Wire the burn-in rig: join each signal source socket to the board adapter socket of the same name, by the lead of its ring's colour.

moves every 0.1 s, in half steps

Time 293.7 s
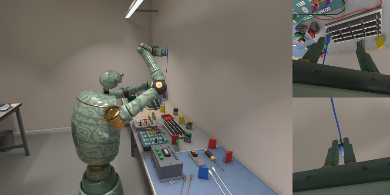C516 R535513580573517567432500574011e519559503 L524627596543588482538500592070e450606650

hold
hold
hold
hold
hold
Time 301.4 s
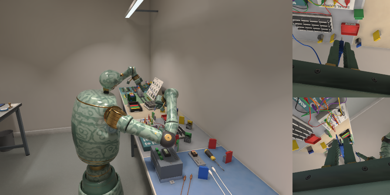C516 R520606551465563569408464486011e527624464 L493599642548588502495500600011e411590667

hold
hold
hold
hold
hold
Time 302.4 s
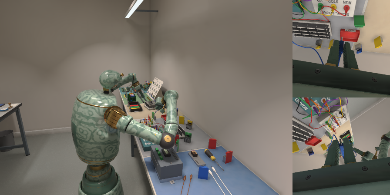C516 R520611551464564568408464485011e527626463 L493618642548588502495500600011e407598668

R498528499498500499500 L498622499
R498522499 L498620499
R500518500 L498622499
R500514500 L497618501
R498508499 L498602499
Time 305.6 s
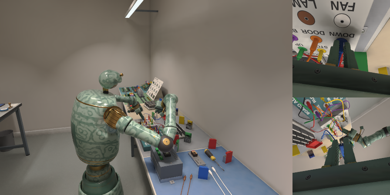C516 R519616551464564568408464485011e525630462 L492670642548588502496500600011e398621666

Re503480484
Re506456463
Re503444455
Re501440459
Re499440462
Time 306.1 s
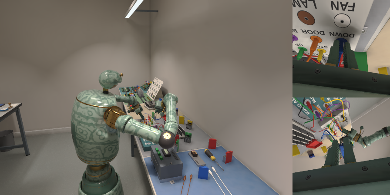C516 R519616551464564568408465485011e525619454 L492670642548588502496500600011e398621666

R504502502e498442466
Re496444474
Re495446478
R502500501e495446482
R502502501498500499500e494448484
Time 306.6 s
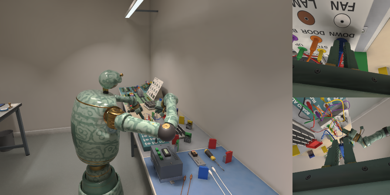C516 R519616551464564568408465485011e525604447 L492670642548588502496500600011e398621666

R504502502e494458489
Re496478494
hold
hold
L502520501
L500510500499500502500
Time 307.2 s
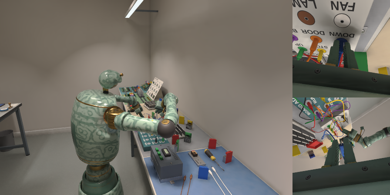C516 R519616551465565568408465485011e524598446 L492670642548588502496500600011e398621666

L500500500500500500516
L500498500
hold
L498498499
L498492499500500500513
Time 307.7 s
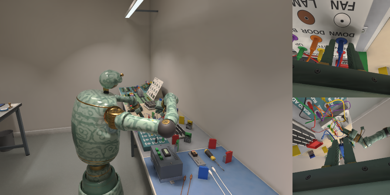C516 R520616551465565568408465485011e524598446 L492669642548588502496500600027e397620666

L498456499
L500416500
L501388498497500501500
R502502505 L503380493492498503500
R516510532505502498500 L513382475486496507500
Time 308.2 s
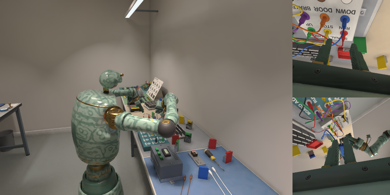C516 R520616552465565568408465485011e524598446 L492647641547588500495502600040e400612668

R532520560513502495500 L530394454481496509500
R544526583519504491500 L549418430475496513500
R551528596523504488500 L563442410472496514500
R552530598526506486500e521536564 L568458399471494515500
R552530598527508484500 L569468395471494515500
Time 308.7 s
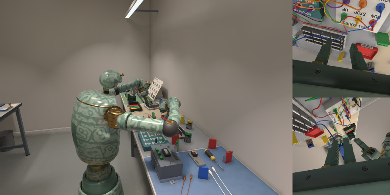C516 R531623574471555578405475482011e530606462 L505627622537591481489524596040e425603664

R551528596526508486500 L571472396474494514500
R548526592523506488500 L574476399476494513500
R539522575516506490500 L583486413482496511500
R529514553510506493500 L590496431485498509500
R516506527506504496500 L578508458
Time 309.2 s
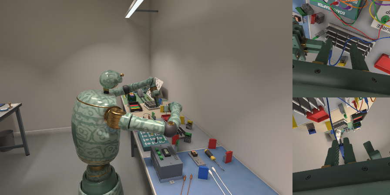C516 R543630595479543588402487483011e532616479 L527622597525590464481541589040e452598648

L559516485
L531512499
L510506502
L501502503
hold
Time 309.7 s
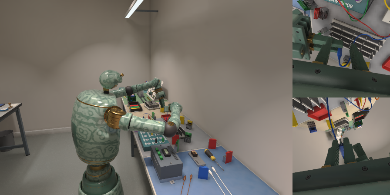C516 R544630596481543588402488484011e532617480 L535624595526590464481542589040e458599642

L502502501500500500487
L518510504497498501500
L535516505494498499500
L538514504
L530510502
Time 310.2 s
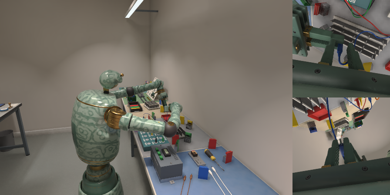C516 R544630596481543588402488484011e532617479 L541627596526588461480544587027e461600638

L515504500
L504500500501500498473
hold
L497500501500500500500
hold
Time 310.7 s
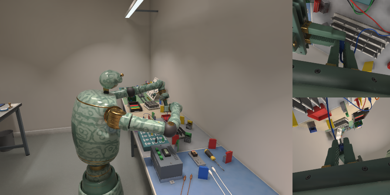C516 R544630596480543588402488484011e532617480 L544627596526588461481544588010e462600636

R498498499500500500516
hold
hold
hold
R500498496
R507486470
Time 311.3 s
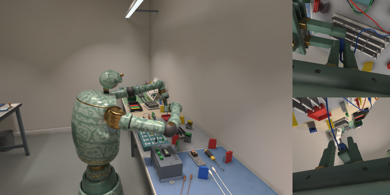C516 R544630596480543588402488484027e532617479 L543628597526588461481544588010e462600637

R512472444499498497500 L493498497
R510470434497490481500e497478448 L464504482508496501500
R504478438495480463500e497474457 L429514468517490501500
R498490446491468443500 L404520461522486501500
R495498452486458428500 L392522458527484503500
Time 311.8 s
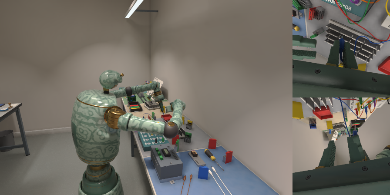C516 R546625580481551584405513471027e531611468 L531630591528592473475535590010e456600644

R495502458484448423500 L389522454531482505500
R494502460484444423500 L389524454531480503500e496450498
R493504462485440427500 L391528455531480503500e507444484
R493504462483436431500 L396538458530482502500e519444467
R492504464482432437500 L416564467524486500500e527476464
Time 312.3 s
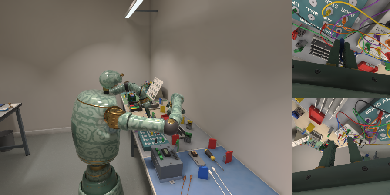C516 R544626569485574565461556427027e532606468 L502638579528596505458508590010e456586642

R491504465481430441500 L442590478517490501500
R491506467481426445500 L470592489510494502500
R491504465479422449500 L487580494
R490504463478422453500 L496556498
R490504463478420457500e501478512 L498536499
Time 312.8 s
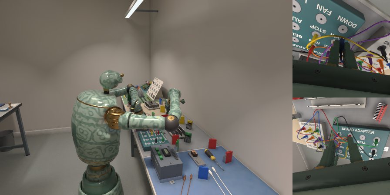C516 R542627560491591541545541421027e533603471 L494660576527595514453500588010e462594637

R490504463477416463500 L498518499
R489502460475414469500
R488504457473414472500
R488502457473412477500
R487502455472416485500
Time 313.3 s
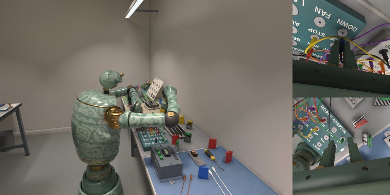C516 R540628549497599513597506478027e533598474 L494662575527595514453500588010e462596637

R487502455474424490500
R493498473485454495500
R496498489494484499500
hold
hold
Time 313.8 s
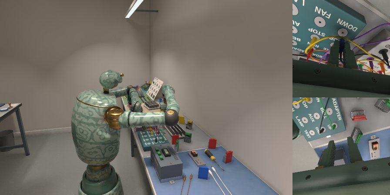C516 R538629542500600500599500515027e533596474 L494662575527595514453500588010e462596637

L513498506
L524500511
R500500500 L518510508e498522504
L504518502
L485512493
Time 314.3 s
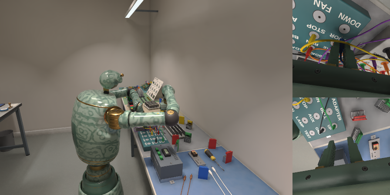C516 R538629542500600500599501514027e533596474 L497664577527595514453500588010e462600638

L474502488
L479498493
hold
hold
hold
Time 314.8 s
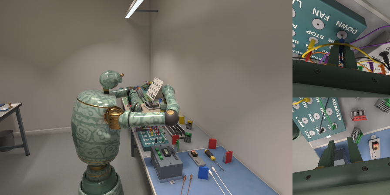C516 R538629542500600500599500514027e533596474 L493665576527595514453500588010e462599637

L499498497
L499500497
L501506498
L500512500
L498510499
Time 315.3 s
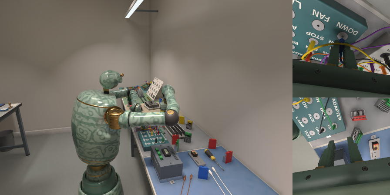C516 R538629542500600500599500514027e533596474 L494666575527595514453500588010e462600637

L498504499
hold
hold
L498506499
L498512499
L500524500
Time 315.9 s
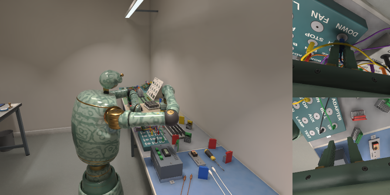C516 R538629542500600500599500514027e533596474 L494668576528595515453500588010e462601637

L502536501
L502530501
hold
L500522500498500504500
hold
hold
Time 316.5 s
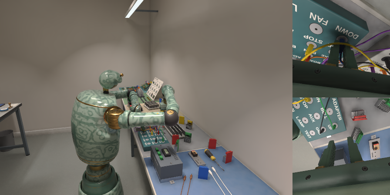C516 R538629542500600500599500514027e533597474 L494669576528595515453500588010e462602637

L500510500499500502500
L498500499499500502517
L498498499
hold
hold
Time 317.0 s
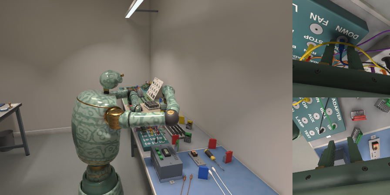C516 R538629542500600500599500514027e533596474 L494669575527595514453500588027e462602637

R495500506 L498492499
R482504536 L498460499
R464506569501502498500 L496424498
R452506592 L495402498501502498500e491426500
R448508601 L494390499500504500500e483424503
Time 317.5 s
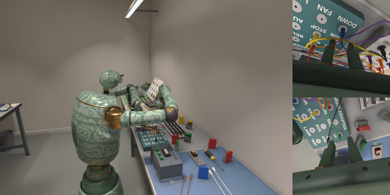C516 R532630555500600500599500513027e533596487 L493655575528595514454500589027e461591637

R443512606 L490390513500508500500e469430519
R443516606 L483398532500512500500
R446520605503502499500 L475410555500514500500
R449522598 L470420572500514500500
R459528576 L465440583502514501500
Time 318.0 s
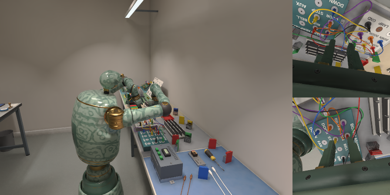C516 R517634583500600500599500512027e527597514 L488629586530595511464501593027e446576648

R472528553 L467460588502512501500e411512565
R486520527 L478490573501508503500e430532554
L487514553
L494516528
R501498498
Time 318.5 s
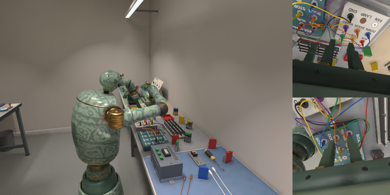C516 R513639591500600500599500512027e524600521 L483626602530595509470501595027e430581660

hold
hold
hold
B501494494
B503484484
B504472473
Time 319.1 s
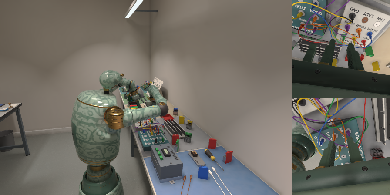C516 R516639587501600500599499510027e526600516 L485626599530595508472501596027e434581657

B505461463
B506452455
B507445448
B507439442
B507436439
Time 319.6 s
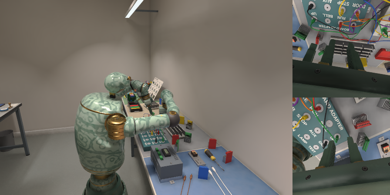C516 R540639543501600500600499493027e536600472 L512626561531595503489500599027e472581627

B507435439
B507436439
B507439442
B507444447
B506453455
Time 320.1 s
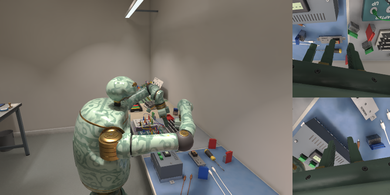C516 R558639483500600500596500471027e539600416 L534626507531595497511500599027e510581581

B505462463
B504472473
B502483484
L498500504
hold
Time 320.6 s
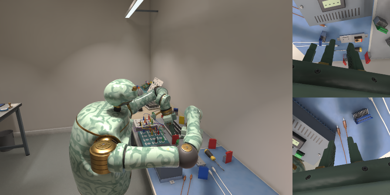C516 R561639459500600501593500462027e536600394 L539626485530595494520500598027e521581561

hold
hold
hold
hold
hold
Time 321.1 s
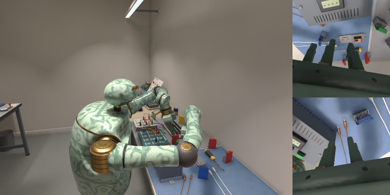C516 R561639460501600500593500463027e536600394 L539626486530595494520500598027e521581561

R504538502 L499498497
R507580503500498500500 L501498494
R509604504 L501500494
R510606507500498500500
R508592506
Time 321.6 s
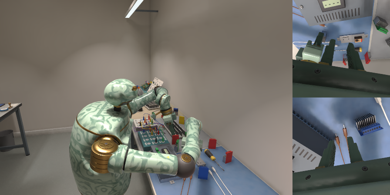C516 R563659461500600500593500464027e534616396 L540626485530595494520500598027e522581560

R505568502
R502536501
hold
hold
R500498500
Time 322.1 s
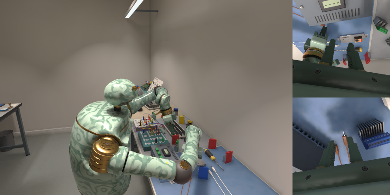C516 R564669462500600500593500464027e533622397 L539626485530595494520500598027e522581560

R501504498500500500497
R503534493502502501500
R508562488
R507562490
R502546496501502498500
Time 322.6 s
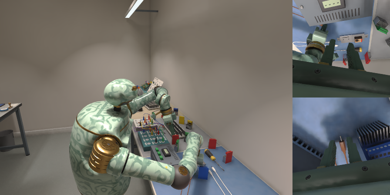C516 R565679460499600500593501463024e531629397 L540626485530595494520500598027e522581560

R498524499
R498506499500500500476
hold
R498502499500500500500
hold
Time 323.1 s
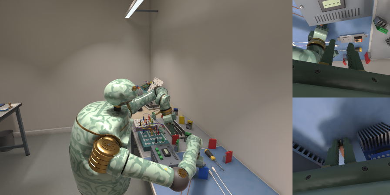C516 R565682460500600501593500462011e530631396 L539626485530595494520500598027e522581560

R498494499
R494458493
R492416483
R485394471
R480390458500506500500
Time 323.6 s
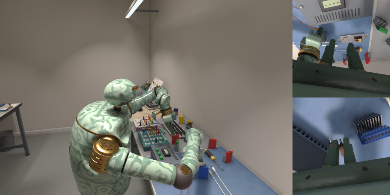C516 R564667456501600501593500462011e533622391 L539626485530595494520500598027e522581560

R478394451504530495500
R478402451509558489500
R479410455516578483500
R482420461523588482500
R485426465529592485500
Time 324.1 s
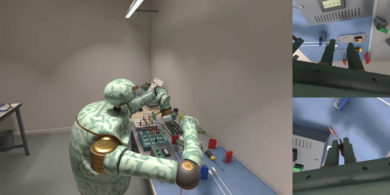C516 R559642444516598509559498419011e532603371 L539626485530595494520500598027e522581560

R487430466534594487500
R488434468538592489500
R488438473542588490500
R489438475546584495500
R489438475552584497500e465474451
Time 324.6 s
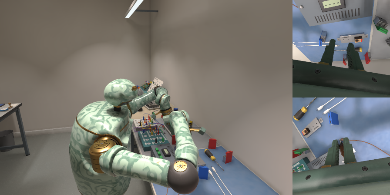C516 R556624436539589522481531407011e524591354 L539626485530595494520500598027e522581560

R489438475555582499500
R491438476557578500500
R490438478563576502500
R489436480566574504500
R489434482570568505500
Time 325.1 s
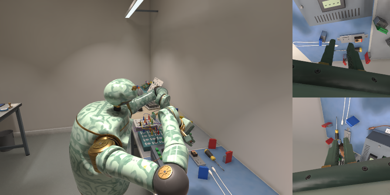C516 R553607430560573533432568472011e513585342 L539626485530595494520500598027e522581560

R490432482574564507500
R490430482577560509500
R490426484578558511500
R489420486582552513500
R491414487585548512500
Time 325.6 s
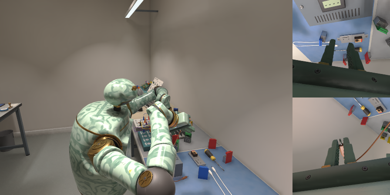C516 R550587425575552541435548558011e503581334 L539626485530595494520500598027e522581560

R491410487582542513500
R492410490576534512500
R493422492553522509500
R495438496527510503500
R497446497
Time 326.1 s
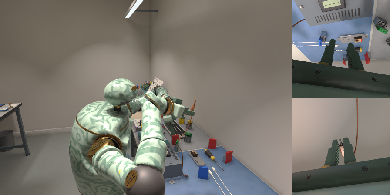C516 R548566422582534545452500588011e498577332 L539626485530595494520500598027e522581560

R499448497
R498448499
R498448499
R500446500
R500442500
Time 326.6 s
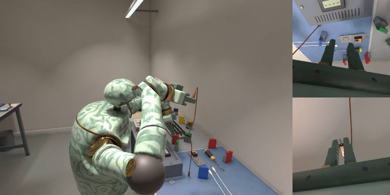C516 R548552422582534545452500588011e498570335 L539626485530595494520500598027e522581560

R500420500500502500500
R500396500
R500386500
R502392501
R507426503502500495500
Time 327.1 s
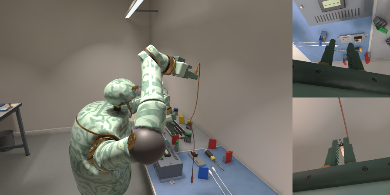C516 R548526422582535545452499588011e499556345 L539626485530595494520500598027e522581560

R515466507503500493500
R519484506503502493500
R519488506503500493500 L502500495500504500540
R516488507503500493500 L516500470498516499540
R517486506503500493500 L534502439495532496540
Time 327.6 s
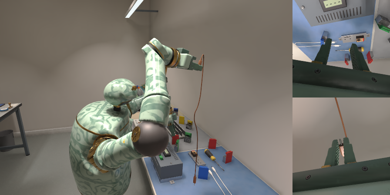C516 R552520424584529546452500588011e501555348 L541626482530595492525501597057e523582558

R517486506505500494500 L547504416493548492513
R519486506504500495500 L552504405492560490500
R518486508502500495500 L552504400491564487500e539574438
R516486507503500493500 L549502406490558484500e531576441
R516486507503500493500 L541502424491544485500
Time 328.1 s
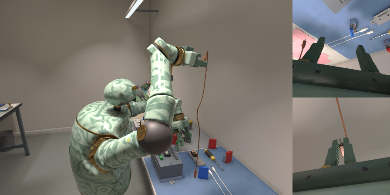C516 R558516425586523546452500588011e504556351 L554627457529591469570502572070e534598543

R515484507503500493500 L528500447494528489500
R516486507503500493500 L515500472
R515488507502500495500 L504500491497504497500
R508492506502500496500
R501494503
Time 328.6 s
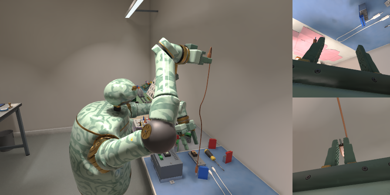C516 R562513427587518547452500588011e507556353 L559627450529588463578500562070e535603539

hold
hold
hold
hold
hold
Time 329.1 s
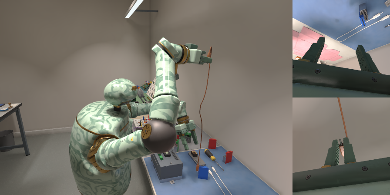C516 R562513427587517547452500588011e507556353 L559627450529588463578500562070e535603539

L500498500
hold
hold
hold
hold
